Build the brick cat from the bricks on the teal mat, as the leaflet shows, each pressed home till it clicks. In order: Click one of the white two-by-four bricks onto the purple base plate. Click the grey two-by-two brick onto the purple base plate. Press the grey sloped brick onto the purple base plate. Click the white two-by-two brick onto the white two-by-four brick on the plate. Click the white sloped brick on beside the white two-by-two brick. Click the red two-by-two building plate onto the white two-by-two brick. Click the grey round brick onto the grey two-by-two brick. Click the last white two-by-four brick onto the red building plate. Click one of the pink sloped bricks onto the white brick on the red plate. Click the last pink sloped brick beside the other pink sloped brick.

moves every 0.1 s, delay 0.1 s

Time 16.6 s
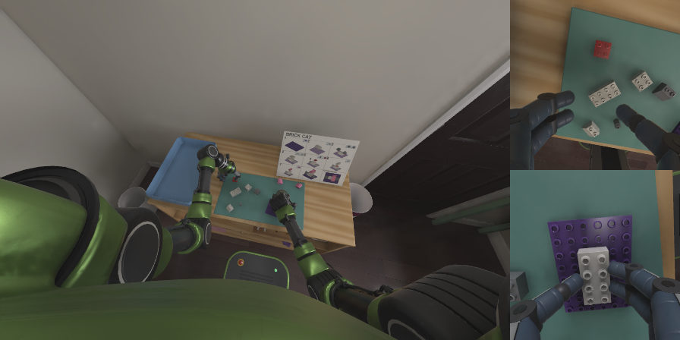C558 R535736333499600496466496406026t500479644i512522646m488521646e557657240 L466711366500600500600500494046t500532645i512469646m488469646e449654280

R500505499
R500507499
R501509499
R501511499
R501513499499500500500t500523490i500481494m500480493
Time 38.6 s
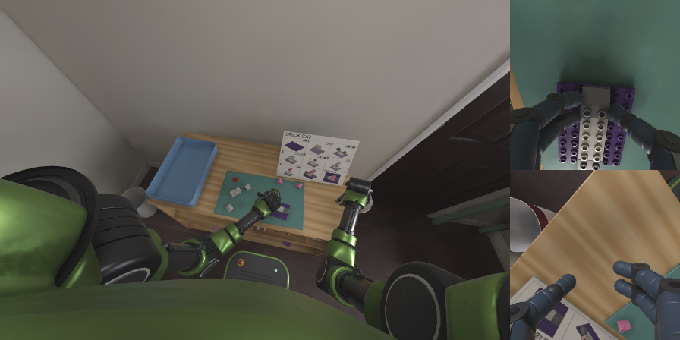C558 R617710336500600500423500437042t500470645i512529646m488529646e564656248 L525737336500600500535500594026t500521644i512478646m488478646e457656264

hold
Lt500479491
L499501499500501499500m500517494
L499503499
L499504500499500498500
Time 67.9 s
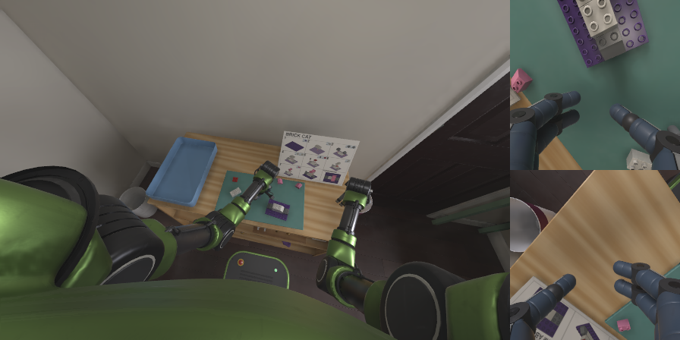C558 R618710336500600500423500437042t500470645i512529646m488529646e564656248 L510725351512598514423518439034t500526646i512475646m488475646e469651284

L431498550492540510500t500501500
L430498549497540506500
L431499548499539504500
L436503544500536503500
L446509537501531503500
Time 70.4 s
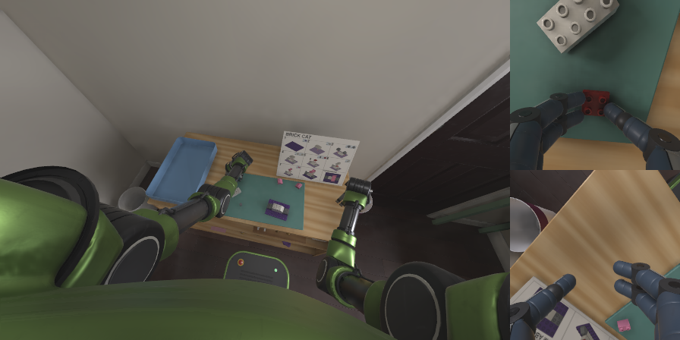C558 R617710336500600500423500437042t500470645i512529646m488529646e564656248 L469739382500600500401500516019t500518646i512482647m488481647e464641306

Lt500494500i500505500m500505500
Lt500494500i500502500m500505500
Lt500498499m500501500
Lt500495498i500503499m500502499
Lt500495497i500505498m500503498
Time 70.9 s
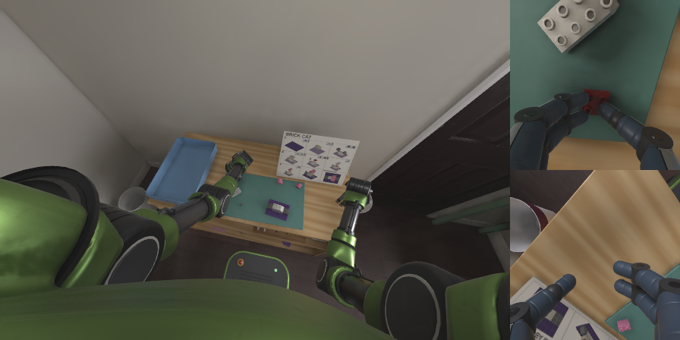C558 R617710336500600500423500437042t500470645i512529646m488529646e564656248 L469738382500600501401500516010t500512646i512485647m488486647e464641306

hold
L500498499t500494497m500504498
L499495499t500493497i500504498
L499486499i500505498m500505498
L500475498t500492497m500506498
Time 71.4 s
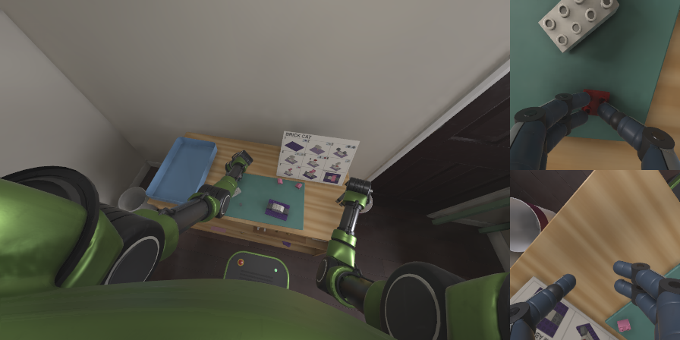C558 R617710336500600500423500437042t500470645i512529646m488529646e564656248 L469737382500600500401500516009t500511645i512486646m488486646e464642304

L506461494500505499500
L515452487500512499500
L531459473499526499500
L548471460499539499500
L559484451499549500500
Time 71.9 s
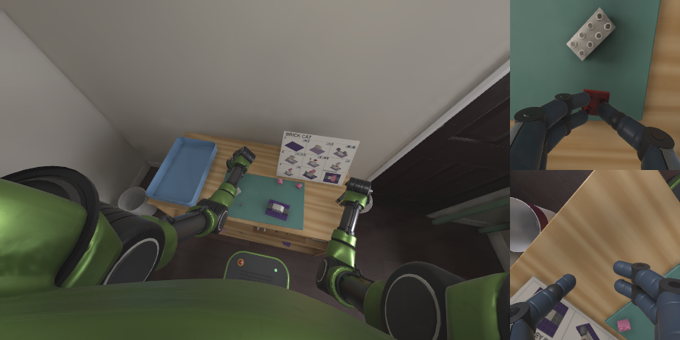C558 R618710336500600500423500437042t500470645i512529646m488529646e564656248 L477723375501600500407501537009t500511645i512486646m488486646e462650289

L564491447499553500500
L566495446499555499500
L566497446499555499500
L566499446499556499500
L565499446499555499500
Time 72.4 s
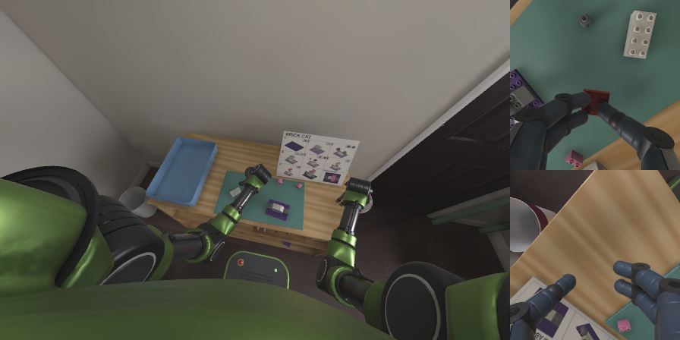C558 R617710336500600500423500437042t500470645i512529646m488529646e564656248 L501720357500600498450502587009t500511645i512486646m488485646e460655273

L564500447499554499500
L561499450499551499500
L554500457499544499500
L543501465499536499500
L528507476499524499500
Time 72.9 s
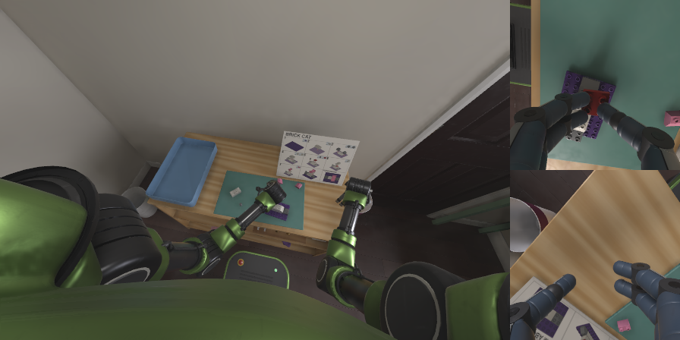C558 R617710336500600500423500437042t500470645i512529646m488529646e564656248 L525720338498600497517503598009t500511645i512486646m488485646e458656265

L515513486
L506513494499506499500
hold
hold
hold
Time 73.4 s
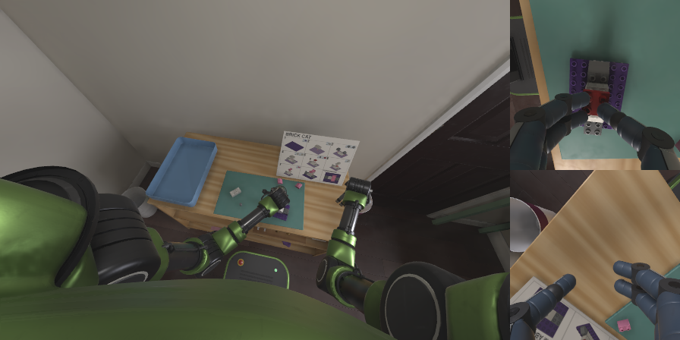C558 R617710336500600500423500437042t500470645i512529646m488529646e564656248 L530724333498600497533504594009t500511645i512486646m488485646e459656264

hold
L499501499500498498500
L499503499501496498500
L499503499
L499503499
L500503499
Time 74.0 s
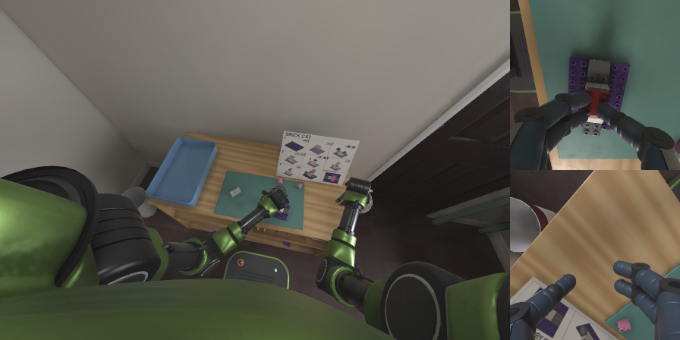C558 R617710336500600500423500437042t500470645i512529646m488529646e564656248 L530725333500600497531503595009t500511645i512486646m488485646e459656264

L500504500
L500504500500500499500
L499504500
L499504499
L499505499
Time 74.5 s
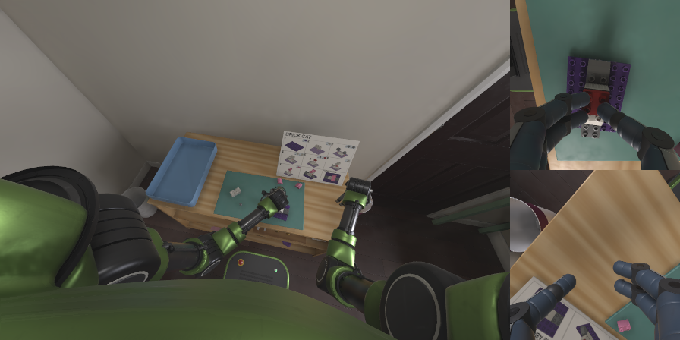C558 R617710336500600500423500437042t500470645i512529646m488529646e564656248 L531726333501600497530502595009t500511645i512486646m488485646e459656264

L499506499
L499508499
L499509499
L499509499
hold
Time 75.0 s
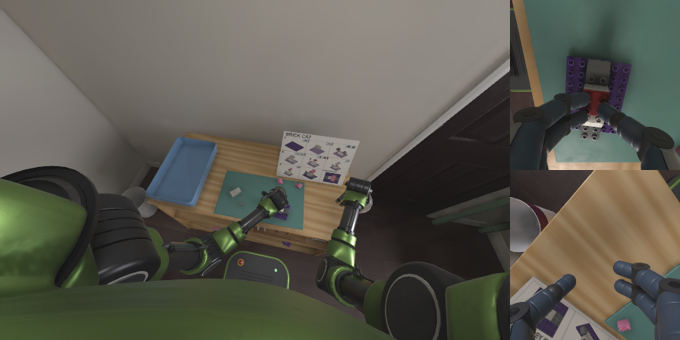C558 R618710337500600500423500437042t500470645i512529646m488529646e564656249 L531728334501600497530502595009t500511645i512485645m488485646e459656265

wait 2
Lt500492497i500507499m500507498
L498506498t500491496i500508498m500508497
L498508498
L499510498500500501500
L500511498502500505500
L501511497504500508500
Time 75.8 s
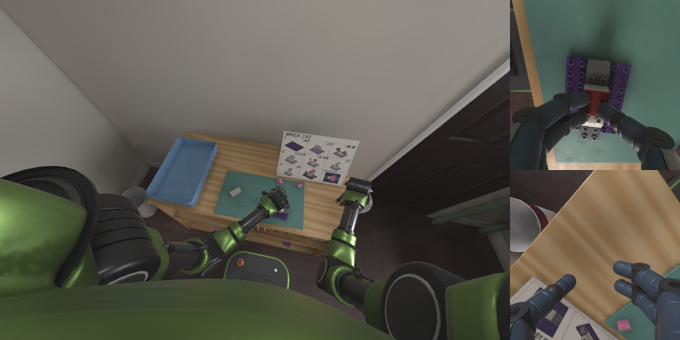C558 R618710337500600500423500437042t500470645i512529646m488529646e565656249 L531728334500600498530502595009t500511644i512485645m488485646e460656266

L501510497504500508500
hold
hold
L499510498
hold
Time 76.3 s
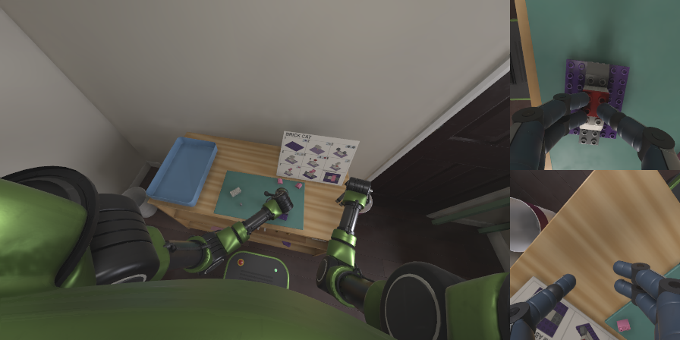C558 R618710337500600500423500437042t500470645i512529646m488529646e565656249 L532728334493600501530501595009t500511644i512485645m488485645e462656267

hold
L498505499498500496500t500493497i500506499m500507499
L496501499496500492500t500504499i500498500m500499500
L496499499496500492500t500515501i500489501m500490501
L497497499t500519501i500486501m500486501
L499496499t500519501i500486501m500486501
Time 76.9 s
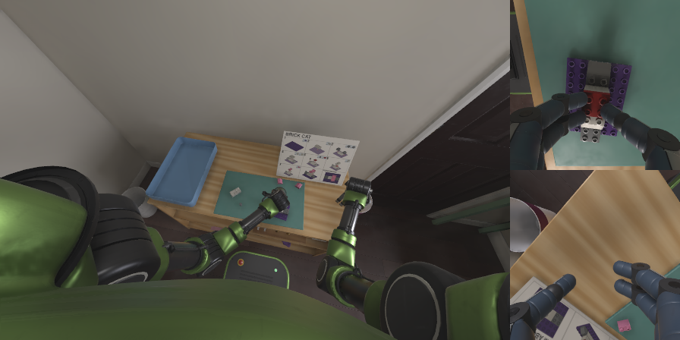C558 R617710336500600500423500437042t500470645i512529646m488529646e564656248 L530728333499600498530503595021t500519644i512480646m488481646e460656265

L498494499t500509501i500493501m500493501
L493492500500499499500t500502500
L485489501500497500500t500496500i500504500m500504500
L466491504500492500500t500495500i500505500m500505500
L447494506501488500500t500495500i500505500m500505500
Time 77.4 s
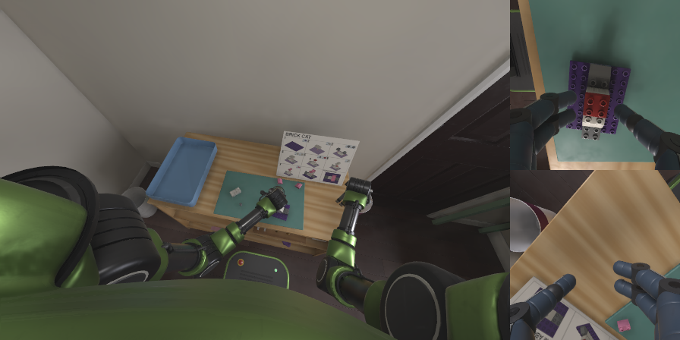C558 R617710336500600500423500437042t500470645i512529646m488529646e564656248 L526725334501600497527502596038t500528645i512473647m488474647e456656263

L429498507501485500500t500495500i500505500m500504500
L420499508502483500500t500498500i500502500m500502500
L416499509502482501500t500495499i500504499m500505499
L417500509502481501500t500498500i500502500m500502500
L425505508501483502500t500495499i500505499m500504499
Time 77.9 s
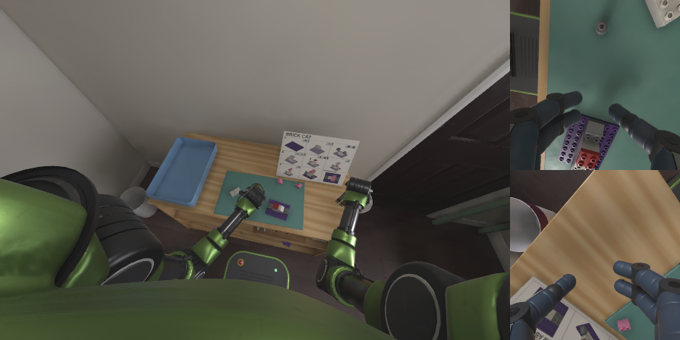C558 R618710336500600500423500437042t500470645i512529646m488529646e564656248 L500724337501600499507501600028t500523645i512478646m488478646e447657253

L436512506501486501500t500501500i500499500m500499500
L457523504501491501500
L477530502501495501500t500502501
L491525500
L497515500
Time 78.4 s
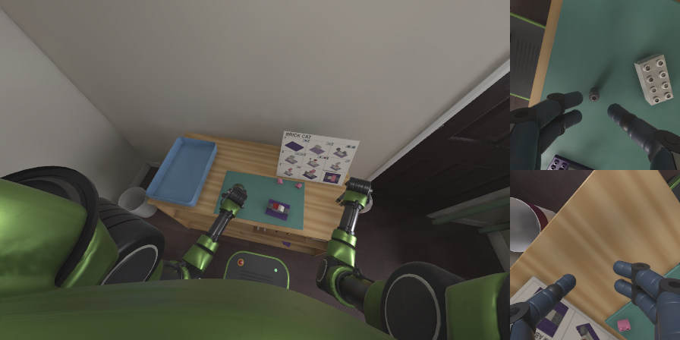C558 R618710336500600500423500437042t500470645i512529646m488529646e564656248 L480731340501600500492500600028t500523645i512478646m488478646e444656246

hold
hold
hold
hold
L501505500
L502510500
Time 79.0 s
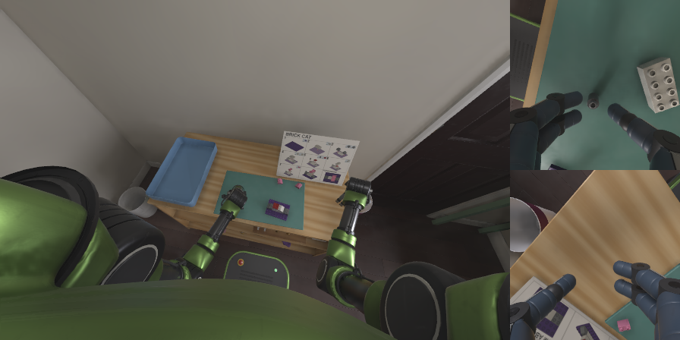C558 R618710336500600500423500437042t500470645i512529646m488529646e564656248 L480734340500600500492500600028t500523646i512478646m488478646e445656247

L502513500
L501514499
L501510499
L500507499t500495500i500503500m500503500
Li500504500m500504500
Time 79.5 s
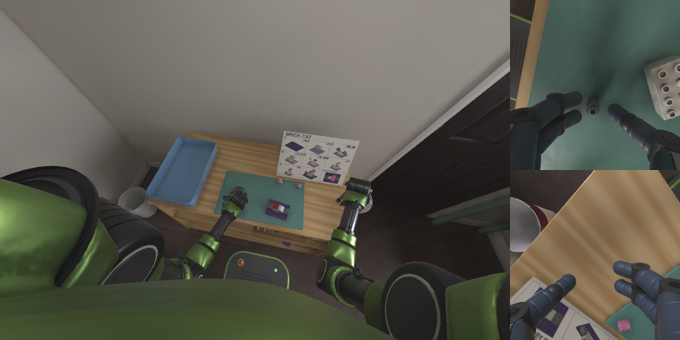C558 R618710336500600500423500437042t500470645i512529646m488529646e564656248 L480739340500600500492500600028t500523646i512478646m488478646e445656248

Lt500495500m500504500
Lt500495500i500504500m500504500
Lt500495500i500504500m500504500
Lt500495500i500504500m500504500
Lt500495500i500504500m500504500
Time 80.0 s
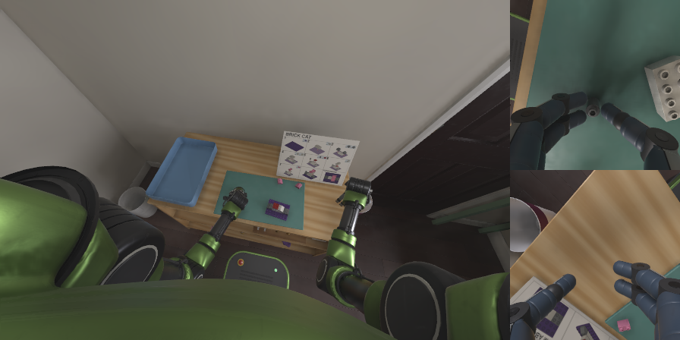C558 R618710336500600500423500437042t500470645i512529646m488529646e564656248 L480739340500600500492500600012t500514646i512484646m488485646e445656248

Lt500495500i500504500m500504500
Lt500495500i500504500m500504500
Lt500499499i500499500m500499500
Lt500496498i500502499m500502499
Lt500493496i500505498m500505498
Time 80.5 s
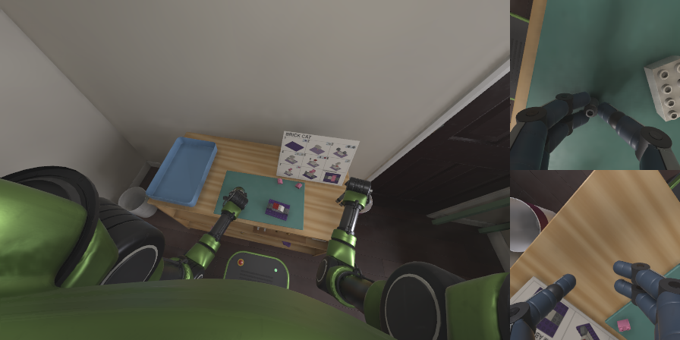C558 R618710336500600500423500437042t500470645i512529646m488529646e564656248 L480739340500600500492500600008t500511646i512486647m488486647e445656248

L500498499
L500489499t500494498
L502477499
L513462498499500500500
L529453495t500495498i500506498
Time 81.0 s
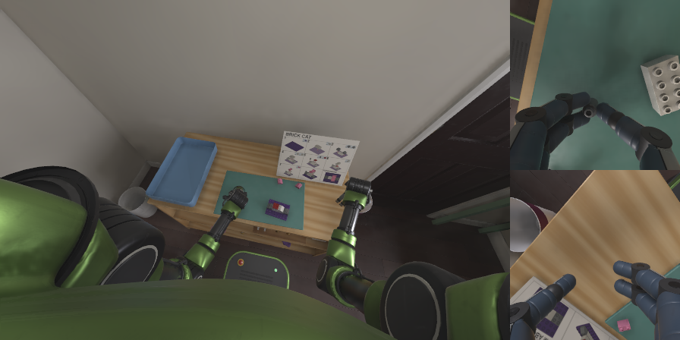C558 R618710336500600500423500437042t500470645i512529646m488529646e564656248 L481735340500600500492500600006t500510645i512486646m488488646e445656248

L550458492499502500500
L567468489498502500500
L579481488498503500500
L584489487498503500500
L586494486498503499500
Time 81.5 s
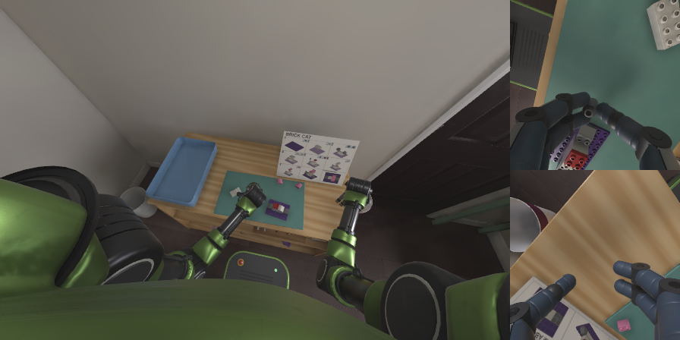C558 R618710336500600500423500437042t500470645i512529646m488529646e564656248 L503722337500600499494501600005t500509645i512486646m488489646e447657254

L587497486498503499500
L585500486498503499500
L581504487498502499500
L568509489498502499500
L553515491
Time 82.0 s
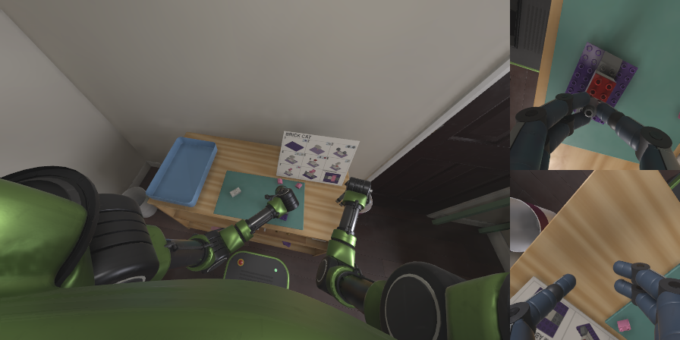C558 R617710336500600500423500437042t500470645i512529646m488529646e564656248 L537722332500600496498504600005t500510645i512486646m488489646e464655267

L533519494
L516521496499501499500
L505516498
hold
hold
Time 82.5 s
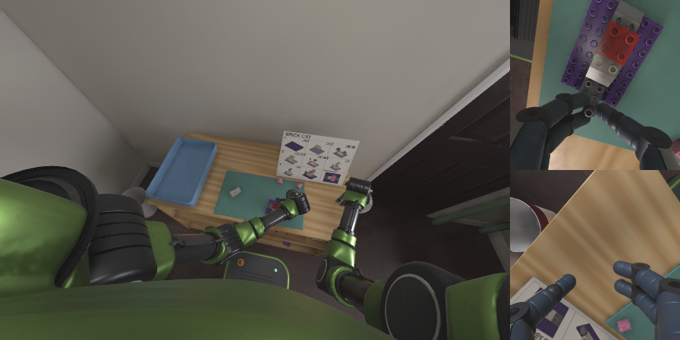C558 R617710336500600500423500437042t500470645i512529646m488529646e564656248 L548729330500600495499505600005t500510645i512486646m488489646e476652272

hold
hold
L500501501499500500500
L500503503
L500504503498500500500
L499504502
